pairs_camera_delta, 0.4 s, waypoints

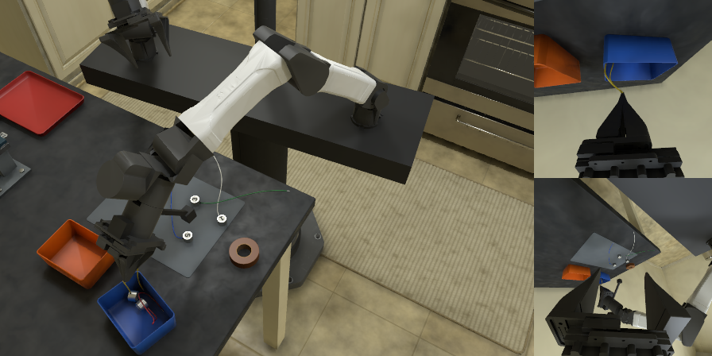R -247 -259 1052, 33 90 28, 95 -32 -8, 75. L -241 170 852, -43 89 10, 82 44 -36, 0. Camera 876, 0 -61 -79

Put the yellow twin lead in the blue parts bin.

R: position x=+0 y=+0 z=+0 | L: position x=+26 y=+55 z=-12
